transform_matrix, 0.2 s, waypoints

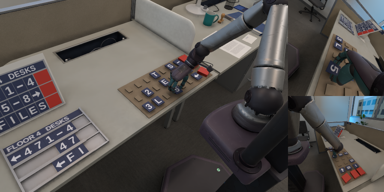R 429 41 32, 0 0 -100, -3 100 0, 39, tips 15 20 124, 24 74 125, 7 74 125, -10 40 60, -21 40 54. Base. Camera -141 657 794, 56 -41 -72, -49 -86 10
matrix: -1.000 -0.027 -0.001 0.429 -0.027 1.000 0.003 0.041 0.001 0.003 -1.000 0.032; gripper: 0.039; thumb: 0.015 0.020 0.124; index: 0.024 0.074 0.125; middle: 0.007 0.074 0.125; ring: -0.010 0.040 0.060; little: -0.021 0.040 0.054
base: 0.000 0.000 0.000

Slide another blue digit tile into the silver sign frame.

matrix: -0.999 -0.035 -0.002 0.427 -0.035 0.999 0.003 0.065 0.002 0.003 -1.000 0.054; gripper: 0.024; thumb: 0.016 0.031 0.122; index: 0.023 0.068 0.124; middle: 0.007 0.068 0.124; ring: -0.010 0.041 0.057; little: -0.021 0.040 0.053
